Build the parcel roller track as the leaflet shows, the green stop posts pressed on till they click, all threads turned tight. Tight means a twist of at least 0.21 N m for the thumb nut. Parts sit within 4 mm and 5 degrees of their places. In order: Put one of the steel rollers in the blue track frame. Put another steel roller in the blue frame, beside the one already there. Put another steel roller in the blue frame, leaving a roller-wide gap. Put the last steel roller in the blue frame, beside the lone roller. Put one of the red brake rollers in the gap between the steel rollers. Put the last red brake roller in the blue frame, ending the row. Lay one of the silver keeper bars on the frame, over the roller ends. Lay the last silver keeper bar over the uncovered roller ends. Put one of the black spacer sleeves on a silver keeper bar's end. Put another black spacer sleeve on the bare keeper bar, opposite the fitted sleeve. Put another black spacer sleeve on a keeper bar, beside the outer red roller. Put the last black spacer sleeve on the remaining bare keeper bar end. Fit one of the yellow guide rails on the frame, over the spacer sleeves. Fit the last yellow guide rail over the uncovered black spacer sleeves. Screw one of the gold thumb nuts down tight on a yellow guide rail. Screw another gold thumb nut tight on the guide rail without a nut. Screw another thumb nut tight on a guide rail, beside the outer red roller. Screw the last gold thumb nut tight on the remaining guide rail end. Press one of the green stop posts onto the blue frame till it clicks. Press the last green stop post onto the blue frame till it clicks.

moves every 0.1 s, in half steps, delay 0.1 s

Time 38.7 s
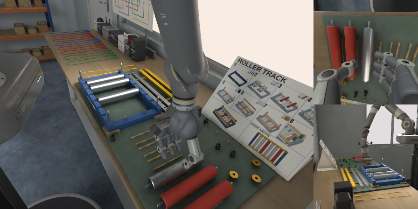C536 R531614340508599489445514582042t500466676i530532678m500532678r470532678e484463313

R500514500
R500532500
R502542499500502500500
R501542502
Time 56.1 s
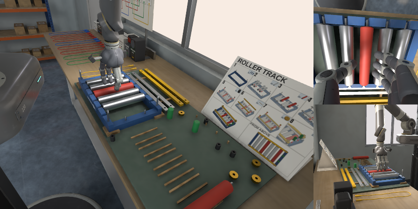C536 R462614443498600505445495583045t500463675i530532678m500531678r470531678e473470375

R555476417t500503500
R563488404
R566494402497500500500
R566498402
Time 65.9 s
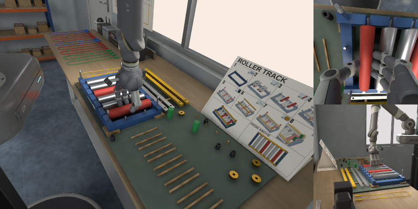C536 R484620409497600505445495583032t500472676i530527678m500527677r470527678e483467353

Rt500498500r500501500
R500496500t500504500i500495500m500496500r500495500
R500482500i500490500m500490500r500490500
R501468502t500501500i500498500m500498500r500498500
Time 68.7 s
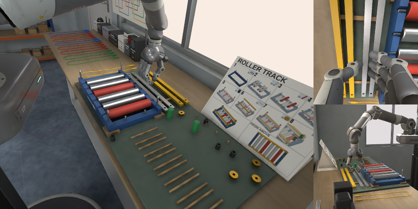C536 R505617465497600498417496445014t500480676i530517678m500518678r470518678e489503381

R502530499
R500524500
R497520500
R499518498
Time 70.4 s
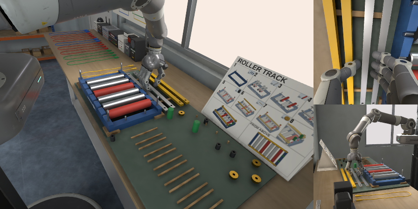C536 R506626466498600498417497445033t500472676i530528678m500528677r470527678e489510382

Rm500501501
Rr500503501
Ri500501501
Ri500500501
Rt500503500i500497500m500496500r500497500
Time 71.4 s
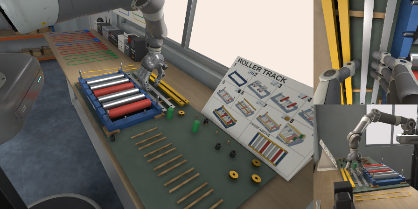C536 R506626466497600498417497445030t500471675i530526678m500525678r470524678e489510382

Rt500502500i500498500
Rt500507498i500496499m500496499r500496499
Rt500501500i500499500m500499500r500499500
R500500500t500504499i500497499m500498499r500497499
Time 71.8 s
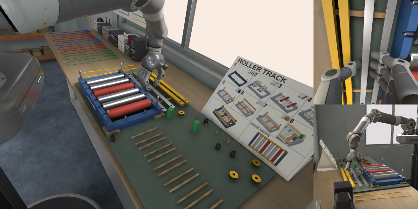C536 R506626466497600498417496445023t500475675i530522678m500522678r470522678e489510383

R500502500t500498501i500501500m500502500r500501500
R500506500
R501508502t500498501m500502501r500502501
R501508502
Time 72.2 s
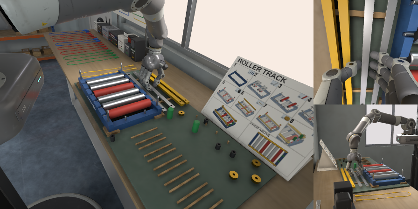C536 R506627466497600498417496445022t500477675i530521678m500522677r470521677e489511383

R500506500
hold
hold
R500502500t500504500i500496500m500495500r500495500
R500504500502500499500
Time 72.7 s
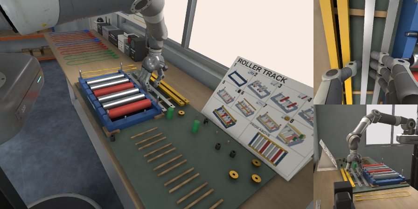C536 R506628466497600498417496445023t500476676i530521678m500522678r470521678e489512383

Rt500505500i500496500m500495500r500495500
Rt500499500i500501500m500499500r500499500
Rt500508497i500497499m500496498r500496498
Rt500516493i500492497m500492496r500491496
Rt500523490i500488496m500489496r500488496
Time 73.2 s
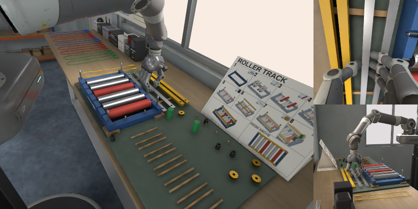C536 R506629466497600498417497445018t500478676i530519678m500519678r470518678e489511383

Rt500521491m500489496r500489496
hold
Rr500489496
R499496498
R499482498
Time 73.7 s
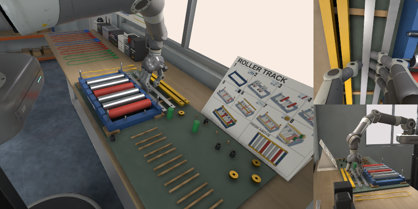C536 R506629466497600498417497445014t500480675i530518677m500518677r470517678e489512383

R500464500
R502440499
R500424497
R491418492498500501500e497450481
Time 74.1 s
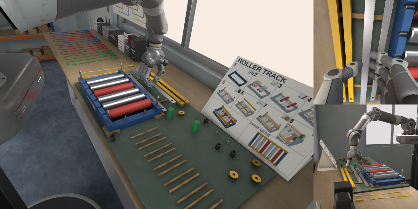C536 R506619466497600499417497445014t500480675i530518678m500518678r470517678e489506382

R476422484
R454438471
R433454455498500501500
R415466443
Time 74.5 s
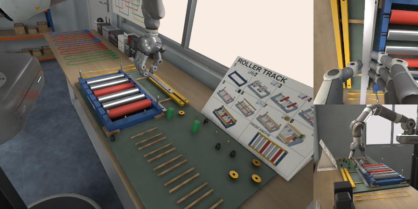C536 R499604461497600498417497445014t500480675i530518678m500518678r470517678e488493376

R407474437498500504500e492440457
R403476435e491446458
R405476434497500503500e485446463
R405476434497500503500
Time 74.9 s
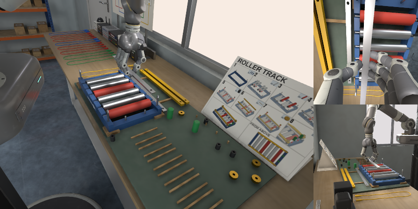C536 R478598447496600498417495445014t500480675i530518678m500518678r470517678e486479366

R403478435
R403478435498500504500
R404478437
R412486443497500503500
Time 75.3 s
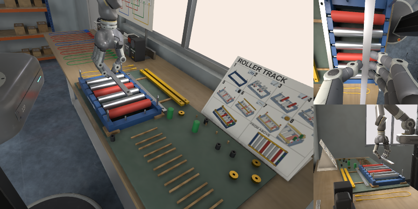C536 R457594433495600497417494445014t500480675i530518678m500518678r470517678e480466359

R425502451
R447528466
R470548481e514524522
R488552492498500504500e519534526
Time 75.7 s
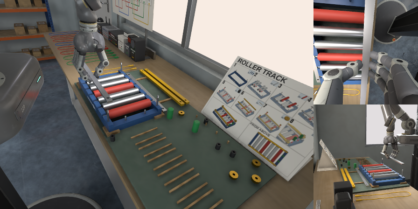C536 R443597423495600496417493445014t500480675i530518678m500518678r470517678e475461358

R497542497e512526524
R499522498e506514513
R500506500
hold
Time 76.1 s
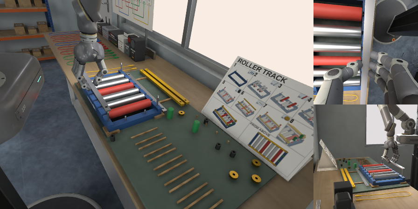C536 R442605423493600495417492445014t500480675i530518678m500518678r470517678e478466363

hold
R499500498503498495500
R499504498506496492500
R499506498
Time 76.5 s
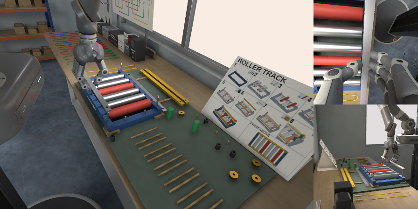C536 R442605423496600497417495444014t500480675i530518678m500518678r470517678e477466363

R500508500
R500510500
R500508500
R500504500
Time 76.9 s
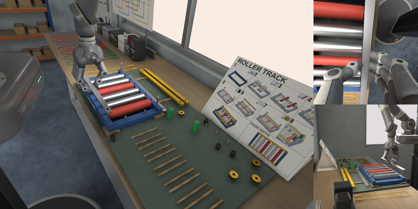C536 R442607423497600498418496443014t500480675i530518678m500518678r470517678e476466365

hold
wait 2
R499500498
R499504498
R499508498
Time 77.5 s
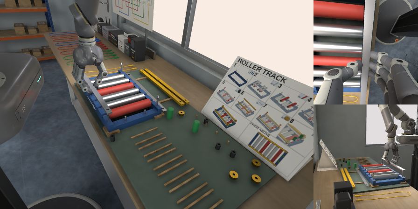C536 R442608423497600498418496443014t500480675i530518678m500518678r470517678e476466365

R500510500
R500510500
R500508500
R500504500
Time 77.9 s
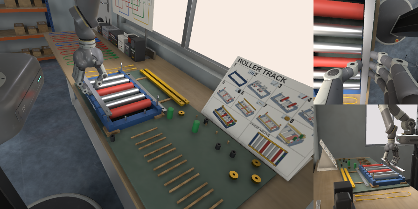C536 R442610423497600498418496443014t500480675i530518678m500518678r470517678e476467367

hold
hold
R500502500
R500506500
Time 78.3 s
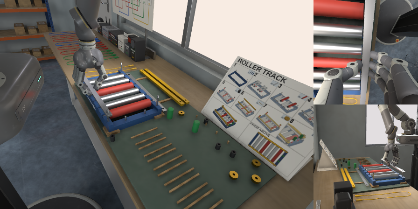C536 R442611423497600498418496443014t500480675i530518678m500518678r470517678e477468367

R500514500i500488496r500488496
R499522498
R499528498
R500528500
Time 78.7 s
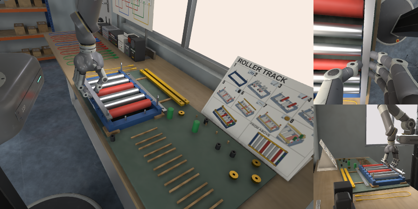C536 R441615423497600498418496443014t500480675i530518678m500518678r470517678e477470369

R502522499
R502516499
hold
hold
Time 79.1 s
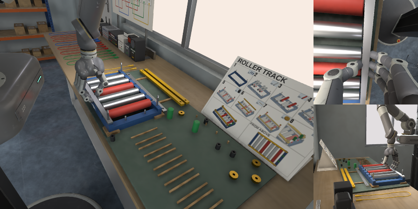C536 R442620423497600498418496443014t500480675i530518678m500518678r470517678e478473372

hold
R499502498t500515494i500491497m500492498r500491497
Rt500505498i500497499m500497499r500497499
Rt500499500i500501500m500501500r500501500
Rt500498500i500502500m500502500r500502500
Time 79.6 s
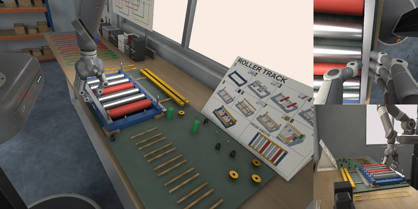C536 R442620423497600498418496443015t500479675i530518678m500518678r470517678e478473373

R500502500t500498500i500503500m500503500r500503500
hold
R500498500
R500484500t500499500
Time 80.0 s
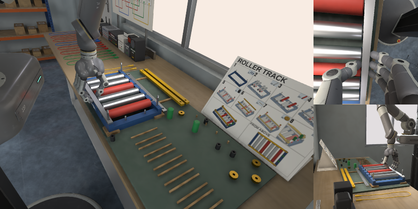C536 R442620423497600498418496443020t500477675i530521678m500520678r470520678e478474373

R501470502
R512464508499506498500i500501500m500501500r500502500
R524466516499514498500
R534476521502532499500t500499500i500501500m500502500r500502500
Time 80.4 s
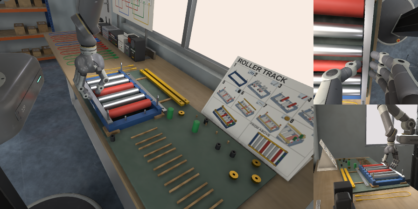C536 R443615424497600498416497445022t500476675i530521678m500521678r470521678e477470370

R540484526503552497500i500501500
R540490526502564496500e499498498
R542494528499570496500
R542498528499572496500
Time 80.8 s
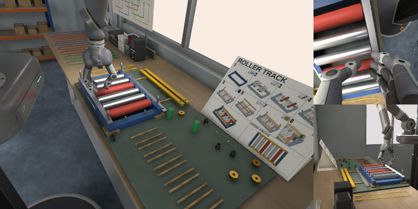C536 R451611429499600500403499478024t500475675i530523678m500523678r470523678e477468367

R539498527500570494500
R540498526500570494500
R539498527499570496500
R540498526498570494500
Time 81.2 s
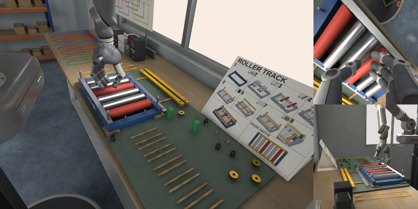C536 R459610434502600499403502526024t500475675i530523678m500523678r470523678e475468370

R542500528498572494500
R540500529497572497500
R540500529497570497500e503520519
R542498528496570498500
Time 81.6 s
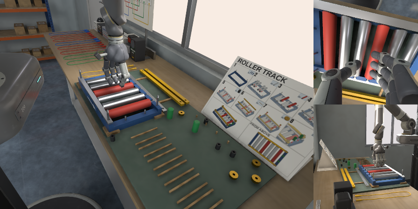C536 R469610441503600495437506578024t500475675i530523678m500523678r470523678e473471375

R540500526496570498500
R540500526496570498500
R542500528496570498500
R542500528494570500500
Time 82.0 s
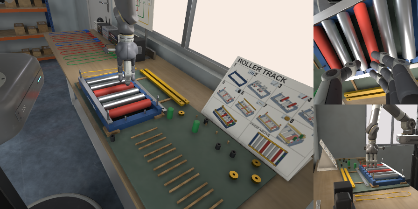C536 R477610446501600491480509598024t500475675i530523678m500523678r470523678e474476380

R542500528494570500500
R542502528496570501500
R540502526497570503500
R543502526498570501500
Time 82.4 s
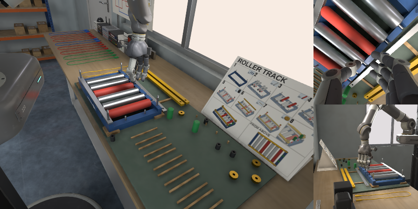C536 R487610453494599487540514590024t500475675i530523678m500523678r470523678e475482385

R543504526498568501500e515534508
R543510526498554501500e516542510
R542514525498538501500
R527520516498520501500
